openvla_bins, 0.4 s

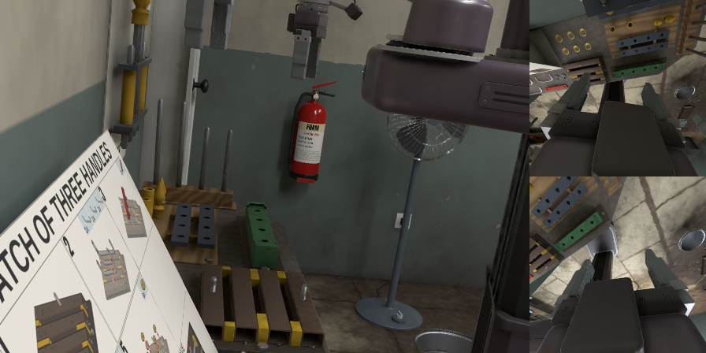R 82 -216 1267, -13 97 23, 29 -18 94, 94. L -93 -217 983, -13 97 23, 29 -18 94, 94. Camera 386, 13 -97 -23

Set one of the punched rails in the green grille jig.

124 135 125 127 135 129 103 131 131 121 128 128 128 255
